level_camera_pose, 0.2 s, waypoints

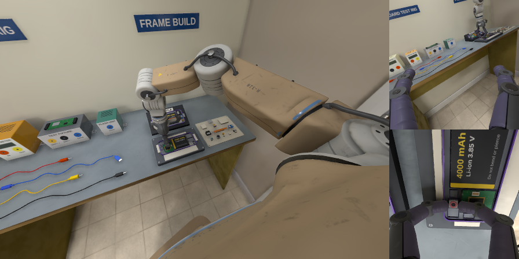R -137 488 394, 0 100 1, 38 1 -93, 13, tips 0 -16 130, 0 13 131. L -473 351 -253, 12 7 99, 96 25 -14, 126, tips 0 75 146, 0 -74 147. Base. Head -37 45. Camera 1331, 0 71 70, 100 0 0
R466622348500600501538501407013t500500500i500500500 L382588187512507599596525486126t500500500i500500500 B500500500 E500500

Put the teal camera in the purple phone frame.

R466622348500600501538501407017t500499500i500502500 L382588187512507599596526486126 E501500
